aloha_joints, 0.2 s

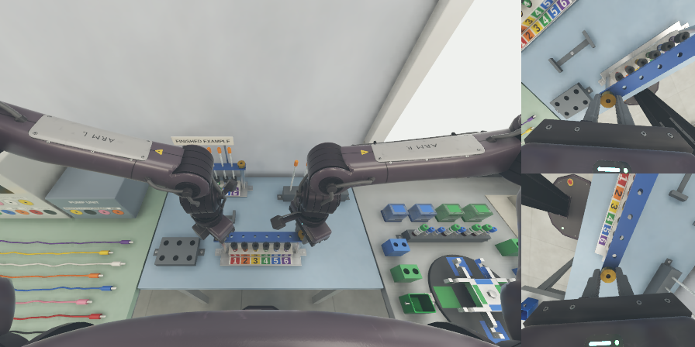R joints 93 37 -111 122 -72 -8 59, 355 -118 1015, 0 0 -100, 91 42 0, 27. L joints 104 32 -124 123 -62 -4 -42, 355 122 1014, 0 0 -100, -62 -78 0, 26. Torso joints 880. Base. Head 0 52. Camera 132 1 1584, 61 0 -79, 0 -100 0
[1.823, 0.560, -2.161, 2.154, -1.077, -0.066, -0.729, 0.24, 1.625, 0.640, -1.933, 2.133, -1.265, -0.146, 1.033, 0.25, 0.880, 0.000, 0.000, 0.000, 0.000, 0.907]

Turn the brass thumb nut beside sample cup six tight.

[1.833, 0.554, -2.171, 2.156, -1.067, -0.060, -0.864, 0.15, 1.612, 0.649, -1.918, 2.136, -1.279, -0.151, 1.179, 0.15, 0.880, 0.000, 0.000, -0.001, 0.000, 0.907]
